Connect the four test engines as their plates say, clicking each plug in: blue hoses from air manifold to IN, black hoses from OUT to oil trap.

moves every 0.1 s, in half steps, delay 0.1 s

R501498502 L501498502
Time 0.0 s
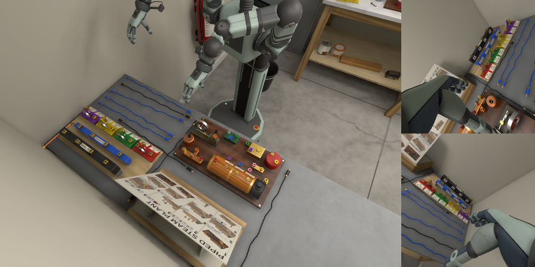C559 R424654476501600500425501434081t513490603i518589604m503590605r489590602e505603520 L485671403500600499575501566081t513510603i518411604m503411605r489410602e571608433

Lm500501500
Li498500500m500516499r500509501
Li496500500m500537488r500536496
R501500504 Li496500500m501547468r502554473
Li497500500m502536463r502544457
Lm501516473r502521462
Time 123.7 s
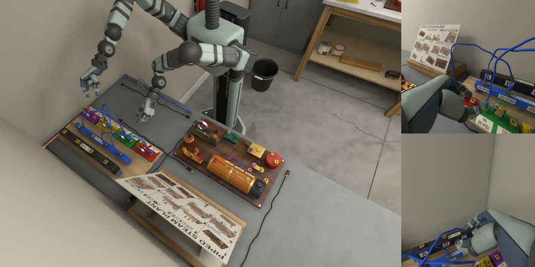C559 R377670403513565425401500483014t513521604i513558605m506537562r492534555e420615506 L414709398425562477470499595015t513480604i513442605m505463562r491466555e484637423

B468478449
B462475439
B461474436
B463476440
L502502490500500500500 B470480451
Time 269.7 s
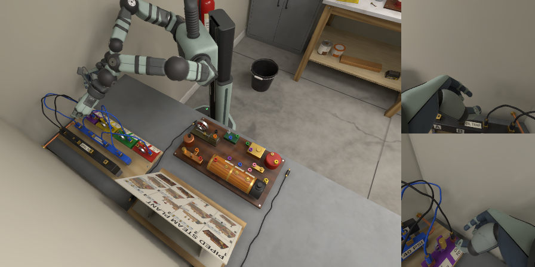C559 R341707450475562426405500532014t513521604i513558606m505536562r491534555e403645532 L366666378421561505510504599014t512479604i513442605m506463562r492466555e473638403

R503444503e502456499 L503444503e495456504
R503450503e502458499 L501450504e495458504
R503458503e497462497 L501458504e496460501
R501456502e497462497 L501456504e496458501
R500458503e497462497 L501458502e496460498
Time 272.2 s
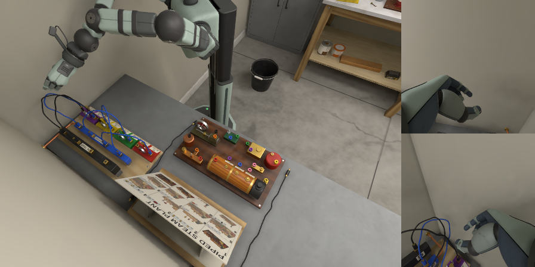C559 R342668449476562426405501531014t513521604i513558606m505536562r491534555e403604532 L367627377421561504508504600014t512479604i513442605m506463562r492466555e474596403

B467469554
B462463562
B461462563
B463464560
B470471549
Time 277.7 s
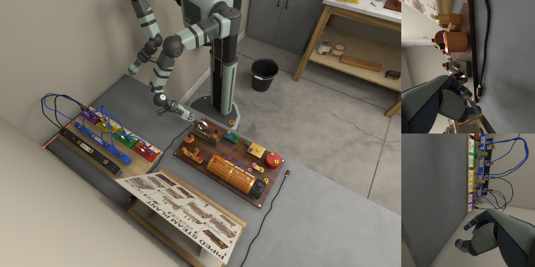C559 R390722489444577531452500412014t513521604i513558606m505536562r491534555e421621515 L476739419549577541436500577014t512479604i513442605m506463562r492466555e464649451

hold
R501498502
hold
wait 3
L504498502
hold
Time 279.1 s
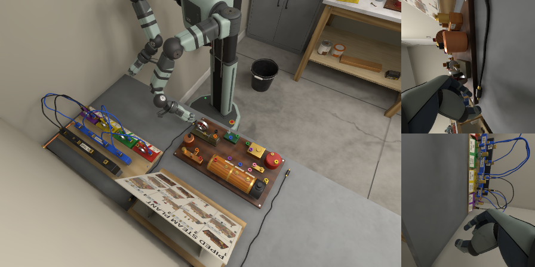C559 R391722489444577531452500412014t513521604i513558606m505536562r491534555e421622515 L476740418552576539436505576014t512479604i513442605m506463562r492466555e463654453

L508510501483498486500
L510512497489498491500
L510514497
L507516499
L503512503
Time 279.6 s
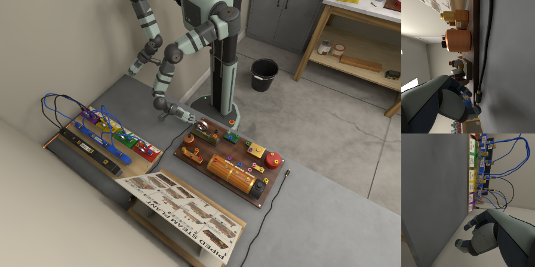C559 R391722489444577531452500412014t513521604i513558606m505536562r491534555e421622515 L478743417560574530436522573014t512479604i513442605m506463562r492466555e462667461

L500506506
L497502508
L498502510
L495502510507500508500i500502500
L492502509515500514500
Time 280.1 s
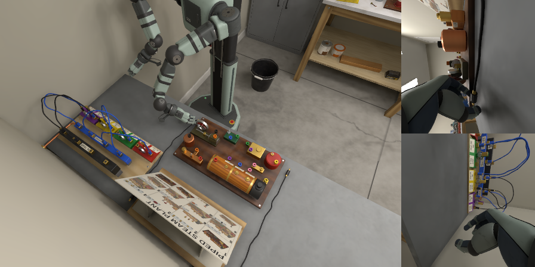C559 R391722489444577531452500412014t513521604i513558606m505536562r491534555e421622515 L477745418560575530436522573014t512479604i512440605m506463562r492466555e462669462

L494500508520500517500t501501500i501505500
L495498507523500520500
L495490504519500516500i501509499
L500482503i502510499
L503484500503500503500i502508499
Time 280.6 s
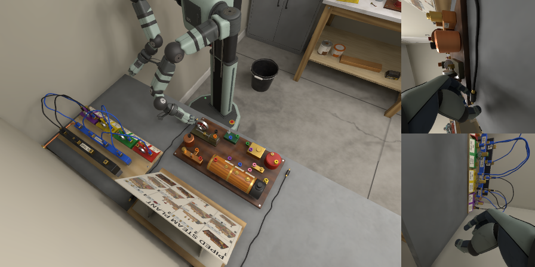C559 R391722488444577531452500412014t513521604i513558606m505536562r491534555e421622515 L475744419550576541434502575015t513479604i512440606m506463562r492466555e464658453

Li501500500
Li500497500
Li499496500
L504498502
L506500498500494500500
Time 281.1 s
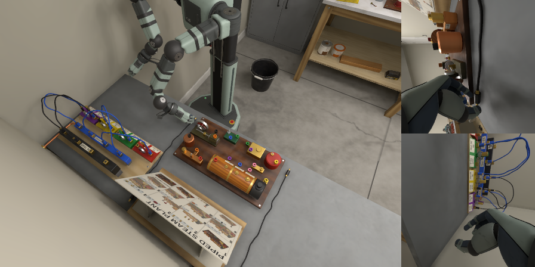C559 R391722489444577531452500412014t513521604i513558606m505536562r491534555e421622515 L475742418549576542434500575013t513479604i513443605m506463562r492466555e464655452

L506502495500488500500
L508508493500486500500
L507514496500488500500
L506514498
L504512502
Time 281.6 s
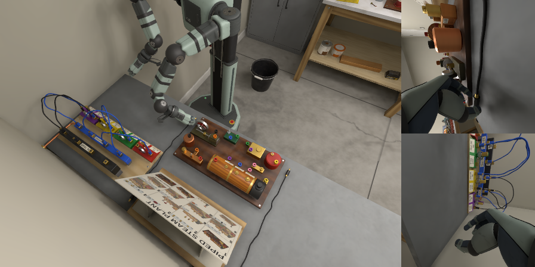C559 R391722489444577531452500412014t513521604i513558606m505536562r491534555e421622515 L476744417545576547428500569014t513479604i513442605m506463562r492466555e465660451

L503506503
hold
hold
L503500503t501497500i500502500
L503502503t501495500i500504500
hold
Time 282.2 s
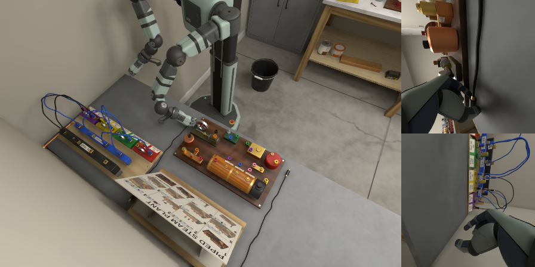C559 R391722489444577531452500412014t513521604i513558606m505536562r491534555e421622515 L476746416544576547427500569013t512478604i512442605m506463562r492466555e466662451

Li501505500
Lt501496500i501506500
Lt501496500i501506500
Lt501496500i501507499
Lt501496500i501508499
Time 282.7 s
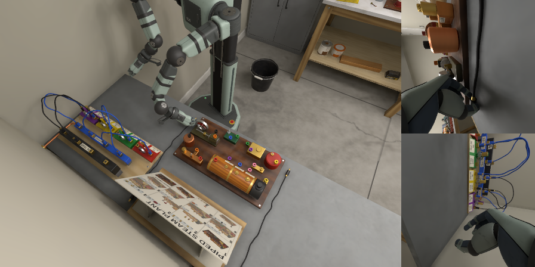C559 R391722489444577531452500412014t513521604i513558606m505536562r491534555e421622515 L476746416545576547427500569007t512473604i512445606m506463562r492466555e466663451

Lt500496500i501509499
Lt500496500
L502502506t501495499i502509498
L502496506t502483493i504521491m500500498r500500499
L502488506t504471485i507533482m500500497r500500497
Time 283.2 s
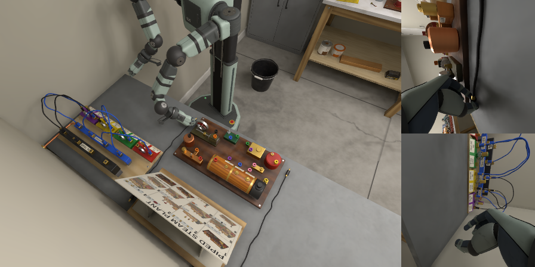C559 R391722489444577531452500412014t513521604i513558606m505536562r491534555e421622515 L476746416545576547427501569002t512470605i513448607m506463562r492466555e466663452

L503470503500500503500t505466480i507536478
L504452502500502503500t504471485i505528485m500500497
L507432499498506504500t504479491i504521491r500500498
L510418497500508506500t503484493i502517493m500500497r500500498e510402484
L511410491499512508500i503517493r500500498
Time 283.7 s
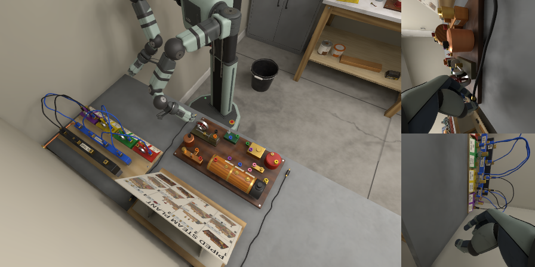C559 R391722489444577531452500412014t513521604i513558606m505536562r491534555e421622515 L477734416544578545429499571001t512470604i513450606m506463558r492466552e466650448

L511412482499518511500m500500497r500500498
L512416471497524515500t503481492i504519492r500499498
L510426462497526518500t503482493i503517493m500500498r500499498
L510432457497528518500m500500498r500499498
L511434454497530521500t503483494
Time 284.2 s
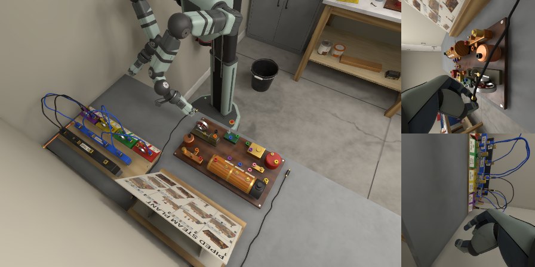C559 R391722489444577531452500412014t513521604i513558606m505536562r491534555e421622515 L479713408541584536445491583002t512470604i513450606m506463554r492465548e475622444

L509436452497530521500r500499499
L509438452497530521500
L509436452497532521500
L509436452497530521500
L508436454496530520500
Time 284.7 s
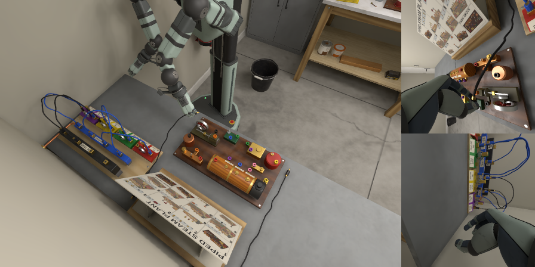C559 R391722488444577531452500412014t513521604i513558606m505536562r491534555e421622515 L481696394532592523474485595002t513471604i513450606m506463553r492464547e492602442

L505440456496530520500
L499440459497530521500
L497440460497530521500
L493440461497530521500
L492442462497530521500
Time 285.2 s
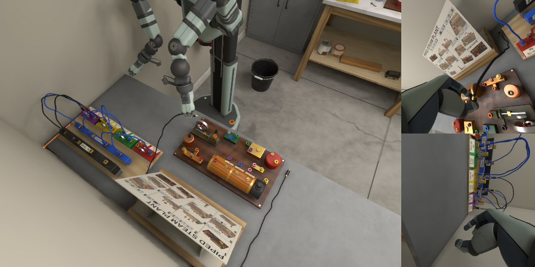C559 R391722488444577531452500412014t513521604i513558606m505536562r491534555e421622515 L481681381519597513504486599002t513471604i513450606m506463553r492464547e512592443

L490442461497530521500
L490442464497530521500
L492440462497532521500
L492442462497532521500
L492444462497530521500
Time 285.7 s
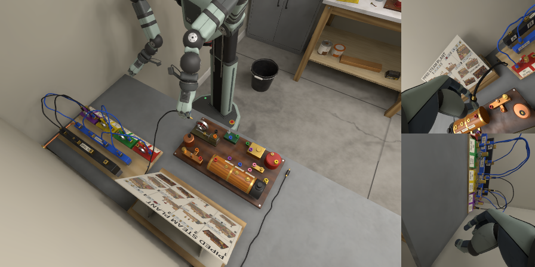C559 R391722488444577531452500412014t513521604i513558606m505536562r491534555e421622515 L478665370503600507535492593002t513471604i513450606m506463553r492464547e527591442

L490444464497530521500
L490444464497528521500
L489444465497528521500
L489444465497530521500
L490444464497530521500
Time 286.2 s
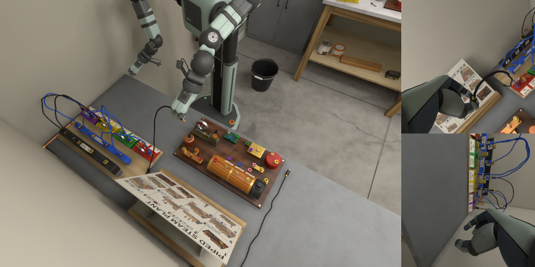C559 R391722488444577531452500412014t513521604i513558606m505536562r491534555e421622515 L474650359486599507560503580002t513471604i513450606m506463553r492464547e535595437

L493448467497528521500
L493458474497522518500
L496470483498516513500t503480492i503518493m500499499
L498478491498510507500t503477490i504522491
Lt504473487i505525488
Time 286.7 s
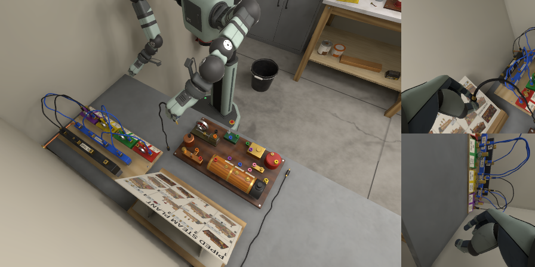C559 R391722488444577531452500412014t513521604i513558606m505536562r491534555e421622515 L472640351473596509574515566002t513470604i513450606m506462553r492464547e535604430

Lt505471485i506528485
Lt506468483i507531482
L501498504t506466480i508534479
hold
hold
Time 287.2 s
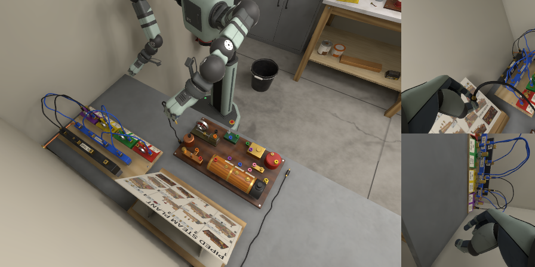C559 R391722489444577531452500412014t513521604i513558606m505536562r491534555e421622515 L472639351472596509574516565001t512469604i513450606m506462552r492464547e534605429

hold
hold
L500496506500502500500
hold
L501498504
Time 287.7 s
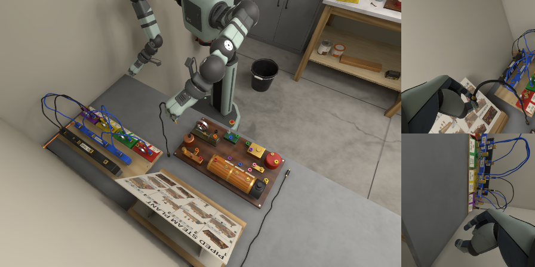C559 R391722488444577531452500412014t513521604i513558606m505536562r491534555e421622515 L472639351472596509575515565001t512469604i513450606m506462552r492464547e534605429

Lt505469483i507531482
Lt504475488i505525488r500499499
Lt503483493i503517493m500500499
hold
L498496510500498500500
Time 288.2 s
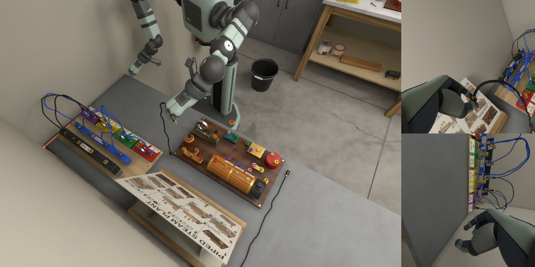C559 R391722488444577531452500412014t513521604i513558606m505536562r491534555e421622515 L472639351473596509575515564002t513469604i513449606m506462552r492463546e534605429

L492492518t503484494m500500501
L479486531500496500500
L464480550500494500500
L452476567500492500500
L441476579500490500500
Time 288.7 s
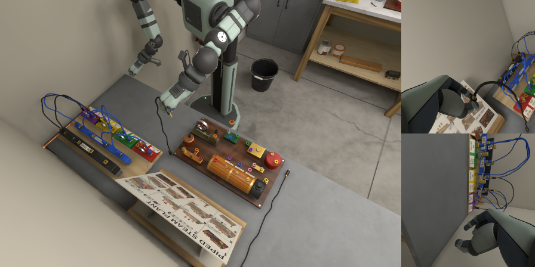C559 R391722488444577531452500412014t513521604i513558606m505536562r491534555e421622515 L466636358472596509572515567002t513470604i513449606m506462552r492463546e535601432

L437482583500488500500
L435488587500488500500
L435494587500488500500
L434494588500488500500
L434496586500488500500
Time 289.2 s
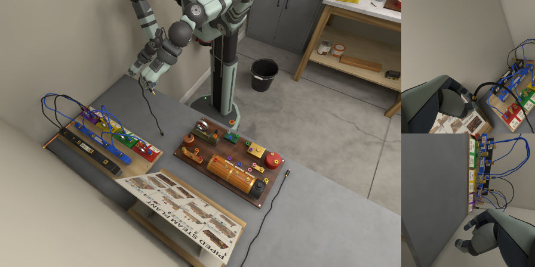C559 R391722488444577531452500412014t513521604i513558606m505536562r491534555e421622515 L449633380471596505564515575002t513470604i513449606m506462552r492463546e534590443

L434496586499488498500e464478528
L434496588500488500500e458480531
L434496588500488500500
L435496587500488500500
L434496588498490501500
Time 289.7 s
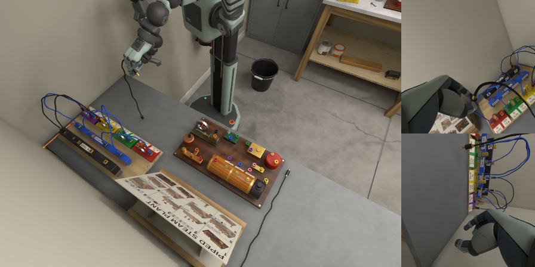C559 R391722488444577531452500412014t513521604i513558606m505536562r491534555e421622515 L431632403471596502555515582002t513470604i513449606m506462552r492463546e524583453

L434498586498490501500
L434496586500488500500
L432496587500488500500
L432496587500488500500
L438498582500488500500
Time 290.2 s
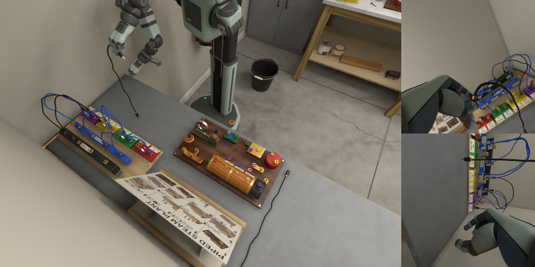C559 R391722489444577531452500412014t513521604i513558606m505536562r491534555e421622515 L413632426471596498546516587002t513470604i513449606m506462552r492463546e508580467

L447498574500490500500
L466502556500492500500
L491510529
L520522504498496501500
L549536484
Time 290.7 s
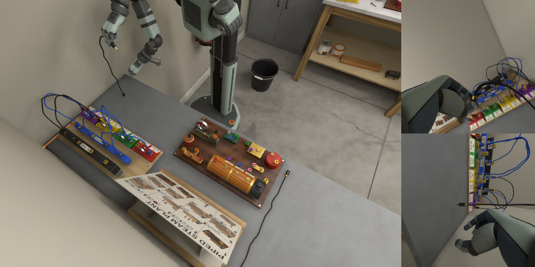C559 R390722489444577531452500412014t513521604i513558606m505536562r491534555e421622515 L404634440471596496540516590002t513470604i513449606m506462552r492463546e496582479

L569546470
L579554464
L584558462
L582558464t502481492i503519492
L582558464t502483493i503517493
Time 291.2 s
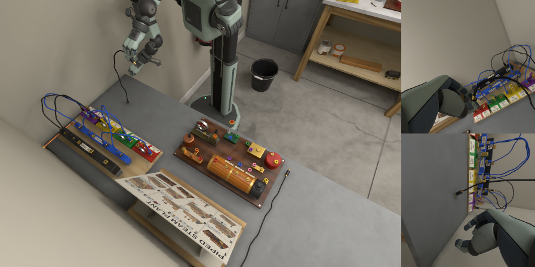C559 R391722489444577531452500412014t513521604i513558606m505536562r491534555e421622515 L422648431471596495539516591002t513470604i513449606m506462552r492463546e507579471

L582558464
L582560467
L580562468t502481492i503519492e543518445
L578564468t502483493i503517493
L572568470
